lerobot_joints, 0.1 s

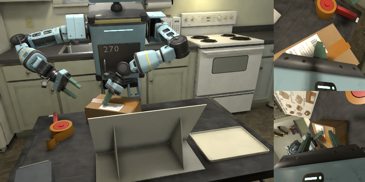R joints 31 83 -38 126 114 -25 36, 393 -249 947, 38 75 -54, -24 -48 -84, 60. L joints 99 13 -110 107 -134 41 -133, 397 -112 872, 23 -57 -79, -93 -36 0, 0. Torso joints 465. Base. Camera 1428 -68 1362, -91 12 -39, 14 99 -3
{"right_j1.pos": 31.5, "right_j2.pos": 83.3, "right_j3.pos": -37.7, "right_j4.pos": 126.1, "right_j5.pos": 114.2, "right_j6.pos": -25.5, "right_j7.pos": 35.9, "right_grip.pos": 54, "left_j1.pos": 99.5, "left_j2.pos": 12.7, "left_j3.pos": -110.4, "left_j4.pos": 107.5, "left_j5.pos": -134.4, "left_j6.pos": 41.4, "left_j7.pos": -133.4, "left_grip.pos": 0, "t1.pos": 465.3, "forward.pos": 0.0, "left.pos": 0.0, "turn_left.pos": 0.0}

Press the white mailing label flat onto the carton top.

{"right_j1.pos": 31.4, "right_j2.pos": 83.3, "right_j3.pos": -37.7, "right_j4.pos": 126.1, "right_j5.pos": 114.3, "right_j6.pos": -25.4, "right_j7.pos": 35.7, "right_grip.pos": 54, "left_j1.pos": 98.9, "left_j2.pos": 12.3, "left_j3.pos": -110.5, "left_j4.pos": 106.9, "left_j5.pos": -135.0, "left_j6.pos": 41.4, "left_j7.pos": -133.2, "left_grip.pos": 0, "t1.pos": 465.3, "forward.pos": -0.1, "left.pos": -0.1, "turn_left.pos": 0.0}
